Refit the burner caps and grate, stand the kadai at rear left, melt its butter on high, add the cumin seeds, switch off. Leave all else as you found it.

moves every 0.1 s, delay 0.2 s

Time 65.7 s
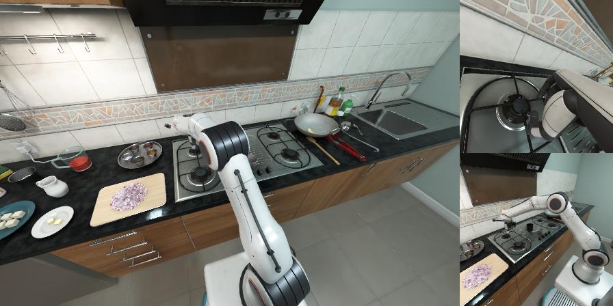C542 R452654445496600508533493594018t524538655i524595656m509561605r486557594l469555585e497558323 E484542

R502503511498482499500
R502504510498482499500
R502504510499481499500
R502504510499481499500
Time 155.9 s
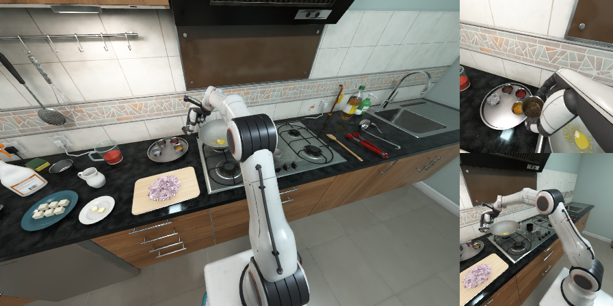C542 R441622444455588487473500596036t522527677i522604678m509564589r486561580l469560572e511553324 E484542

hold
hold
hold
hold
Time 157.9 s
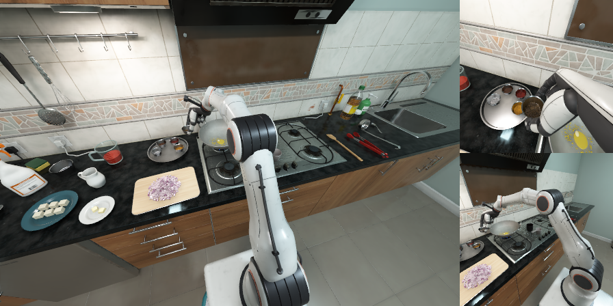C542 R441622444455588487473500596036t522527677i522604678m509564589r486561580l469560572e511553324 E484542

hold
hold
hold
hold
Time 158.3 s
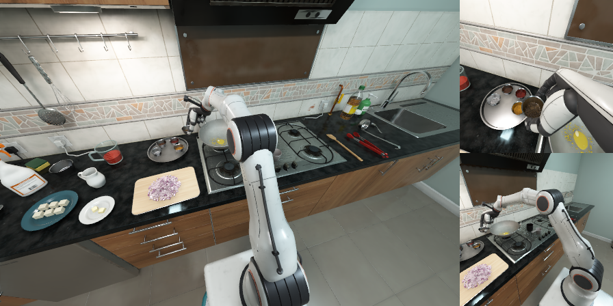C542 R441622444455588487473500596036t522527677i522604678m509564589r486561580l469560572e511553324 E484542

hold
hold
hold
hold
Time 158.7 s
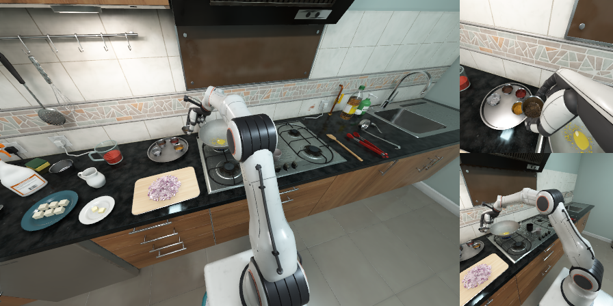C542 R441622444455588487473500596036t522527677i522604678m509564589r486561580l469560572e511553324 E484542

hold
hold
hold
hold
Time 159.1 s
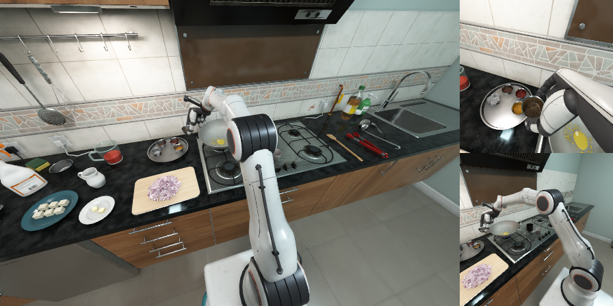C542 R441622444455588487473500596036t522527677i522604678m509564589r486561580l469560572e511553324 E484542

hold
hold
hold
hold
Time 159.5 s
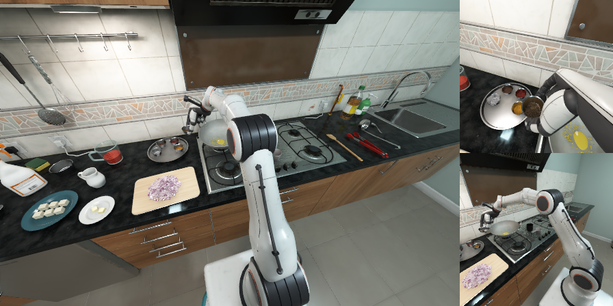C542 R441622444455588487473500596036t522527677i522604678m509564589r486561580l469560572e511553324 E484542

hold
hold
hold
hold
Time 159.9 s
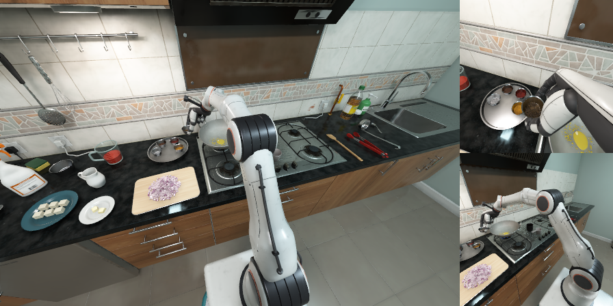C542 R441622444455588487473500596036t522527677i522604678m509564589r486561580l469560572e511553324 E484542

hold
hold
hold
hold
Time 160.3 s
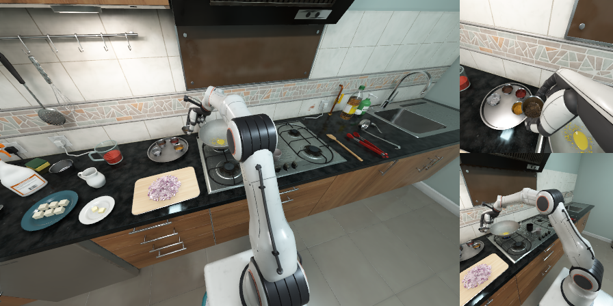C542 R441622444455588487473500596036t522527677i522604678m509564589r486561580l469560572e511553324 E484542

hold
hold
hold
hold
